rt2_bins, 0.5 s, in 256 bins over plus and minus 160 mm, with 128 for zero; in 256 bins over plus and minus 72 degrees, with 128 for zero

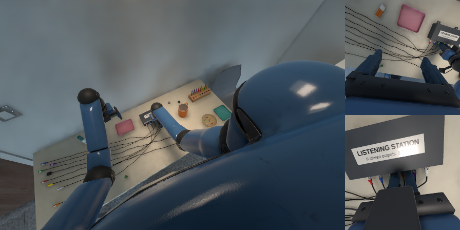R 581 -235 33, 20 -2 -98, -7 -100 0, 17. L 579 31 287, 4 -4 -100, 0 -100 4, 94. Base. Camera 88 -39 940, 43 -30 -85, -57 -82 0

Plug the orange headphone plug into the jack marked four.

0 121 129 147 128 125 128 174 128 128 128 128 128 128 0 128 128 128
